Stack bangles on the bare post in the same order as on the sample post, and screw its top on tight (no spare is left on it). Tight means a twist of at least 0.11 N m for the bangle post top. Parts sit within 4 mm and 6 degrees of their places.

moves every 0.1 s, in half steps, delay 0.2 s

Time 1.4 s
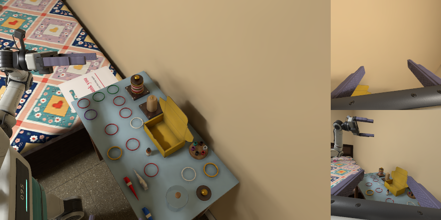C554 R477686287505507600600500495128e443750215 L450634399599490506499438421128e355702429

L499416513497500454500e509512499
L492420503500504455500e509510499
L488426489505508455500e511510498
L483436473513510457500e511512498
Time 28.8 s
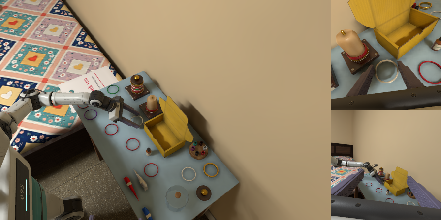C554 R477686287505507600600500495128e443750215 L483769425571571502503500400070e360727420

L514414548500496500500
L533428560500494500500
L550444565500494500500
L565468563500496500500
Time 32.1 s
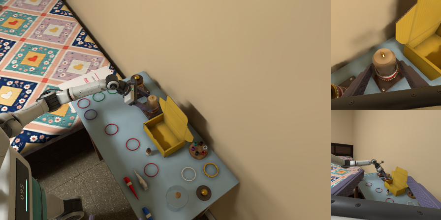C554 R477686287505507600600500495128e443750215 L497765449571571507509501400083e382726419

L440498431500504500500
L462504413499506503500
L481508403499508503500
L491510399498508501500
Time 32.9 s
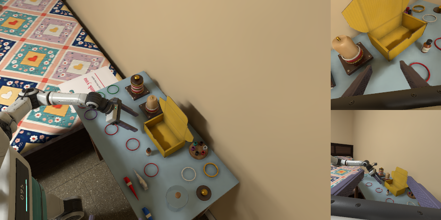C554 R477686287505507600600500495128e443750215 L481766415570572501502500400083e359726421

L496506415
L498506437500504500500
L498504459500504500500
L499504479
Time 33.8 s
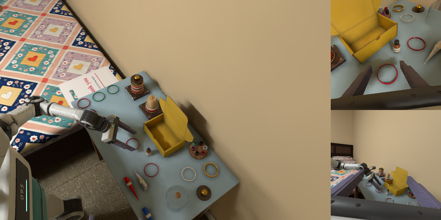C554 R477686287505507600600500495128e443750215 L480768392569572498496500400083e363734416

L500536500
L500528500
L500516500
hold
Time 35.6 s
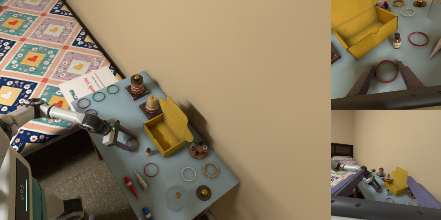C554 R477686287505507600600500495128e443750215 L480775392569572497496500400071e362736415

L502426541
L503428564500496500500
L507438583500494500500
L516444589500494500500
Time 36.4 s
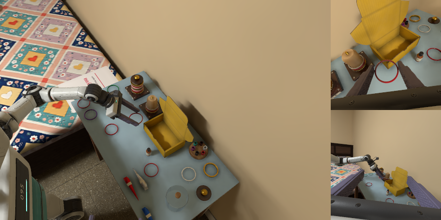C554 R477686287505507600600500495128e443750215 L484749419569572502502500400071e365723423

L554484589502494499500
L555490584
L554498575502496499500
L544502555502496499500
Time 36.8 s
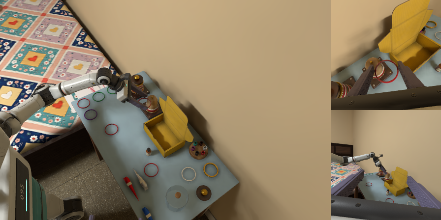C554 R477686287505507600600500495128e443750215 L494744439569572504507500400071e377721423

L530504536
L516502518
hold
L500500500
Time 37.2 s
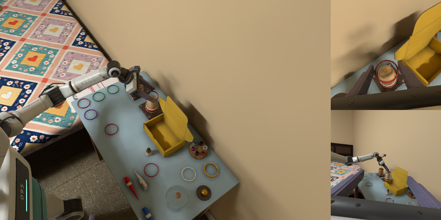C554 R477686287505507600600500495128e443750215 L503744449569572505508500400071e389718420

L500500500500498500500
L500500500
hold
L500502500
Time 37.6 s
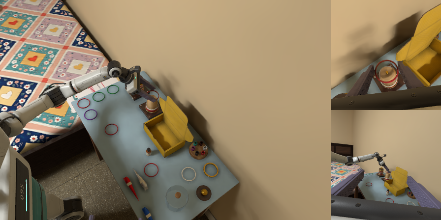C554 R477686287505507600600500495128e443750215 L503744450569572506509500400071e389718420

L498512501
L500526500
L500532500
L500534500
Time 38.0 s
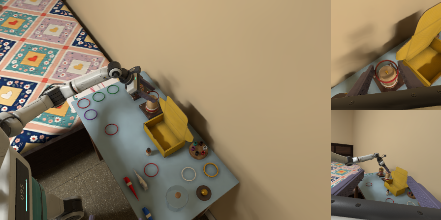C554 R477686287505507600600500495128e443750215 L503746450569572506509500400071e389719420

L500538500
L502540499
L500544500
L498544501
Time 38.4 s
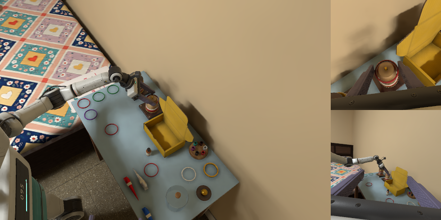C554 R477686287505507600600500495128e443750215 L503754450569572506509500400071e388721419

L500538500
L500526500500500500512
L500512500
hold
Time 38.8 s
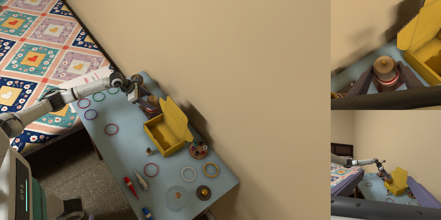C554 R477686287505507600600500495128e443750215 L503763450569572506509500400071e387724418

hold
hold
hold
hold
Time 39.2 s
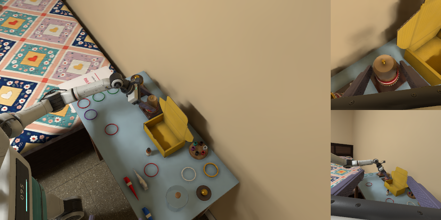C554 R477686287505507600600500495128e443750215 L503764450569572506509500400083e387725418

hold
L483498499e482508502
L461496498
L435496498
L417494500
L407496509
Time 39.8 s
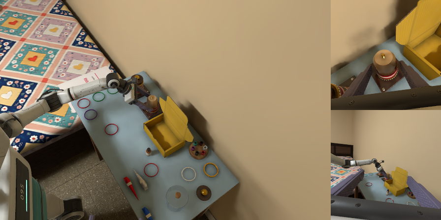C554 R477686287505507600600500495128e443750215 L497763449569572506509500400083e383726418

L404500520
L407502532
L411506546499502498500e420464508
L419508558501500497500e436470503
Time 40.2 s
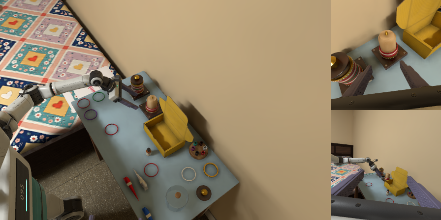C554 R477686287505507600600500495128e443750215 L476763452569572507509500400083e362722423

L426512566e452478499
L430512572499500498500
L433514573
L436514571502500499500
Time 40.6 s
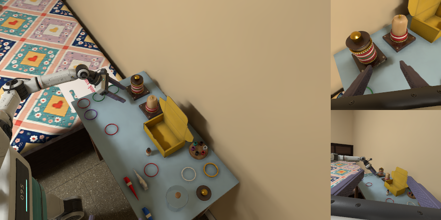C554 R477686287505507600600500495128e443750215 L459765466570571507509500400083e347715424

L443514564502500499500
L457510548
L473506531
L486504516
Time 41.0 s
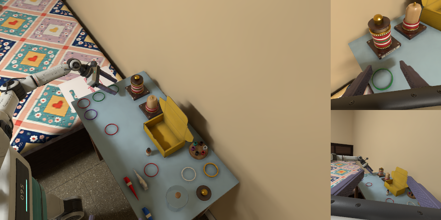C554 R477686287505507600600500495128e443750215 L446768481571570506509500400083e344716423

hold
hold
hold
L500518500
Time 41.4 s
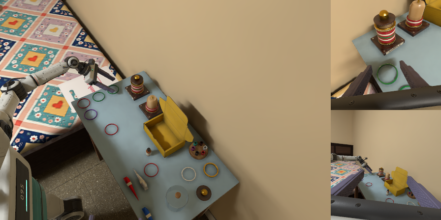C554 R477686287505507600600500495128e443750215 L443768484571570506509500400083e345716423

L502532499
L502534499
L500526500
L502516499
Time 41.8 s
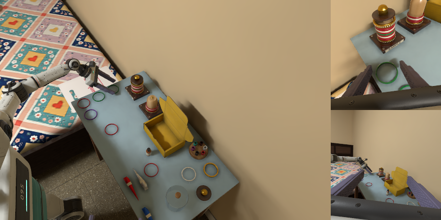C554 R477686287505507600600500495128e443750215 L443773483571570506509500400083e346718423

hold
hold
L498500501500500500485
hold
hold
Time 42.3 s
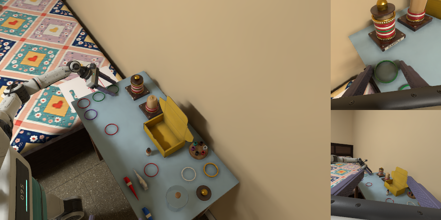C554 R477686287505507600600500495128e443750215 L443775483571570506509500400083e347720422

hold
hold
hold
hold
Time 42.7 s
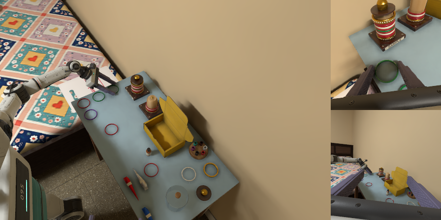C554 R477686287505507600600500495128e443750215 L443775483571570506509500400071e347720422

hold
L500482500
L503462498
L515442483
L531436466e484470505
L548440449e494478506
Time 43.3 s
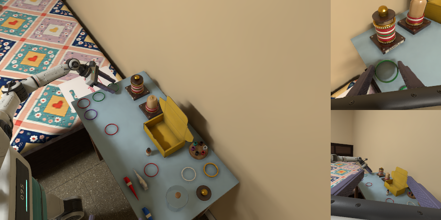C554 R477686287505507600600500495128e443750215 L444770483571570507509500400071e346718423

L560452438e499478506
L564456433
L563456432
L564458433
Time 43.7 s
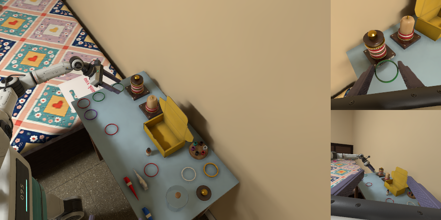C554 R477686287505507600600500495128e443750215 L455758471571570507509501400071e344712425

L567460434
L573464440499500498500
L579468448
L589474461
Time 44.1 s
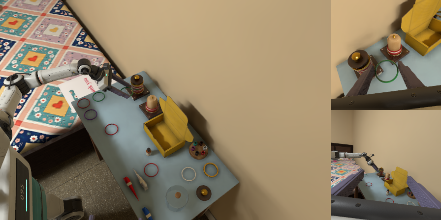C554 R477686287505507600600500495128e443750215 L470748456571570507509500400071e350709427

L594482474
L596492487
L589498498
L567502505
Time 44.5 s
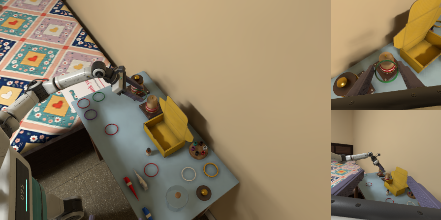C554 R477686287505507600600500495128e443750215 L489744449571570506509500400071e369717425

L543504508
L520502506
hold
hold
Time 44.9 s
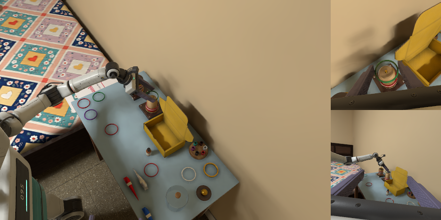C554 R477686287505507600600500495128e443750215 L503744449571570506509500400071e386718421

hold
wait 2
L498516501
L498532501
L500540500
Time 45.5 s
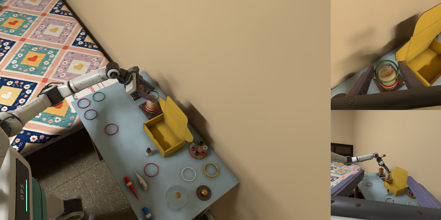C554 R477686287505507600600500495128e443750215 L503744449572570506509500400071e386718421

L502540499
L500548500
L500552500
L500544500
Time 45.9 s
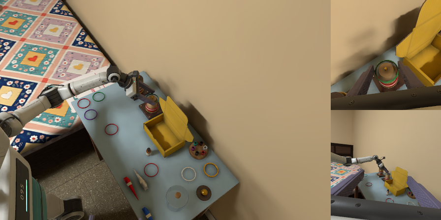C554 R477686287505507600600500495128e443750215 L503752449571570506509500400071e385721420

L500532500500500500512
L500516500
hold
hold
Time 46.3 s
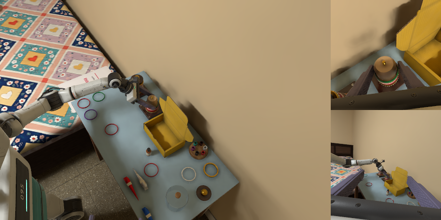C554 R477686287505507600600500495128e443750215 L503762449572570506509500400071e385724419

hold
hold
hold
hold
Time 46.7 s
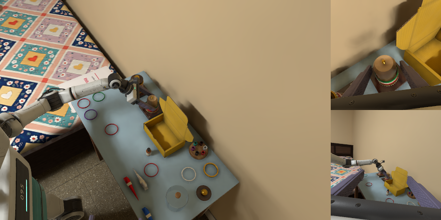C554 R477686287505507600600500495128e443750215 L503762449571570506509500400083e385725419

L482496497
L459494495e456506509
L433494488500498500500
L417496477
L412502458499496503500
